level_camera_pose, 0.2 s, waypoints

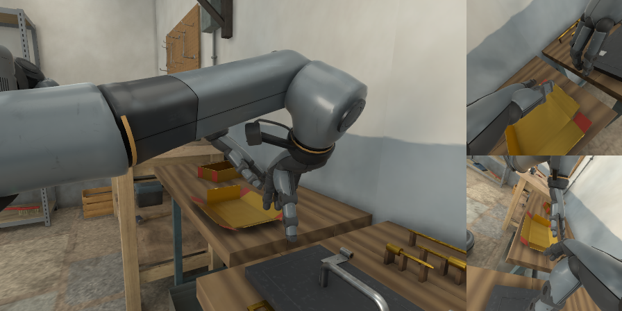R 85 184 419, -1 100 0, -8 0 100, 96, tips 17 -12 122, 29 106 123, 6 107 125, -18 107 121. L 0 197 588, -16 98 -12, -93 -19 -32, 48, tips 71 -87 86, 34 -146 93, 6 -156 97, -22 -148 93. Base. Camera 272, 0 18 98, 100 -1 0
R521546355499600500492500600096t500500500i500500500m500500500r500500500 L500549397484598488407481468048t500500500i500500500m500500500r500500500 B500500500

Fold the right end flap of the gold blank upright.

R522546353500600500486500599096 L501549395483598487409480464048i500500499
